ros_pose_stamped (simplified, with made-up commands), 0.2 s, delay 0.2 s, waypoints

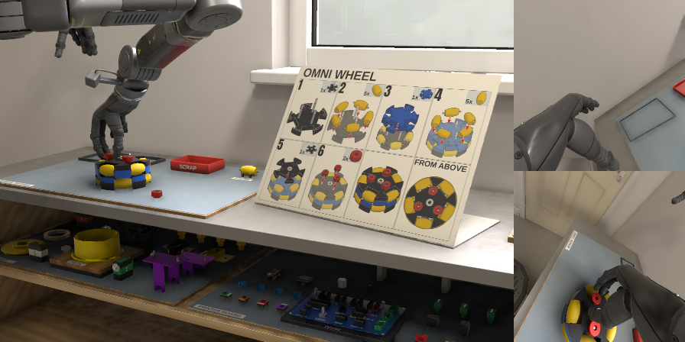R 440 -58 80, -1 0 -100, 27 96 0, 31, tips 15 23 125, 24 69 125, 6 69 125, -10 40 66, -21 39 59. L 590 162 284, 0 0 -100, -100 0 0, 96, tips 15 12 123, 21 -106 124, 4 -106 125, -13 -107 122, -28 -104 102. Base. Camera -662 -1024 361, 86 47 -22, 48 -88 -1
right_pose: {position: {x: 0.4401, y: -0.0576, z: 0.0795}, orientation: {x: -0.138, y: -0.990, z: 0.000, w: 0.002}}
right_gripper: {position: 0.0311}
right_thumb: {thumb_x: 0.0153, thumb_y: 0.0232, thumb_z: 0.1245}
right_index: {index_x: 0.0236, index_y: 0.0694, index_z: 0.1250}
right_middle: {middle_x: 0.0061, middle_y: 0.0692, middle_z: 0.1247}
right_ring: {ring_x: -0.0095, ring_y: 0.0404, ring_z: 0.0655}
right_little: {little_x: -0.0211, little_y: 0.0392, little_z: 0.0592}
left_pose: {position: {x: 0.5896, y: 0.1623, z: 0.2844}, orientation: {x: -0.707, y: 0.707, z: 0.000, w: 0.000}}
left_gripper: {position: 0.0960}
left_thumb: {thumb_x: 0.0151, thumb_y: 0.0120, thumb_z: 0.1231}
left_index: {index_x: 0.0211, index_y: -0.1057, index_z: 0.1242}
left_middle: {middle_x: 0.0040, middle_y: -0.1062, middle_z: 0.1253}
left_ring: {ring_x: -0.0125, ring_y: -0.1069, ring_z: 0.1215}
left_little: {little_x: -0.0281, little_y: -0.1044, little_z: 0.1022}
base: {forward: 0.0000, left: 0.0000, turn_left: 0.000}

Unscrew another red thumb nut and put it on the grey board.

right_pose: {position: {x: 0.4399, y: -0.0572, z: 0.0805}, orientation: {x: -0.137, y: -0.991, z: 0.001, w: 0.002}}
right_gripper: {position: 0.0151}
right_thumb: {thumb_x: 0.0154, thumb_y: 0.0324, thumb_z: 0.1246}
right_index: {index_x: 0.0236, index_y: 0.0604, index_z: 0.1260}
right_middle: {middle_x: 0.0061, middle_y: 0.0604, middle_z: 0.1256}
right_ring: {ring_x: -0.0095, ring_y: 0.0403, ring_z: 0.0656}
right_little: {little_x: -0.0209, little_y: 0.0393, little_z: 0.0592}
left_pose: {position: {x: 0.5893, y: 0.1626, z: 0.2846}, orientation: {x: -0.707, y: 0.707, z: 0.001, w: -0.001}}
base: {forward: 0.0004, left: 0.0001, turn_left: 0.000}
